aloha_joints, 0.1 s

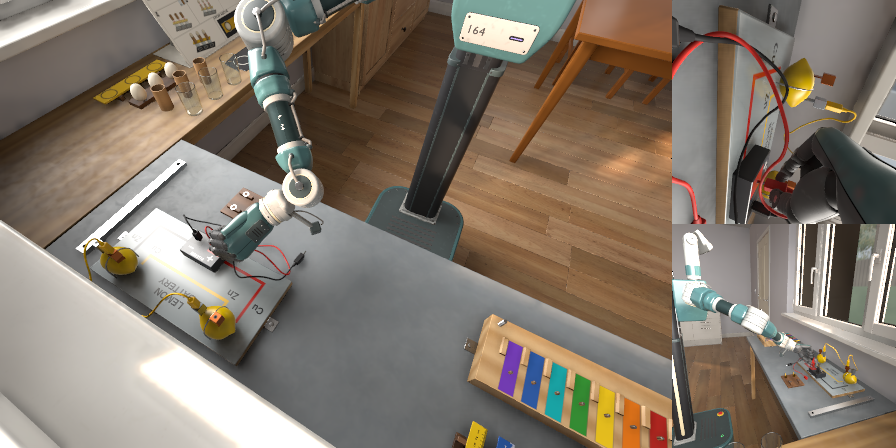R joints 68 45 -104 85 2 -75 43, 638 -346 73, 18 -87 -46, 98 21 -1, 1, tips 15 35 124, 16 57 126, 7 45 62, -10 43 56, -22 42 51. Torso joints 660. Base. Camera 829 16 636, -51 -24 -83, -44 90 1
[1.191, 0.777, -1.811, 1.485, 0.029, -1.301, 0.754, 0.01, 0.015, 0.035, 0.124, 0.016, 0.057, 0.126, 0.007, 0.045, 0.062, -0.010, 0.043, 0.056, -0.022, 0.042, 0.051, 0.660, 0.000, 0.000, 0.000]

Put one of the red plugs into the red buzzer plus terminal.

[1.189, 0.778, -1.812, 1.483, 0.031, -1.298, 0.754, 0.00, 0.017, 0.050, 0.120, 0.019, 0.041, 0.119, 0.007, 0.045, 0.063, -0.010, 0.043, 0.055, -0.021, 0.041, 0.051, 0.660, 0.000, 0.000, 0.000]
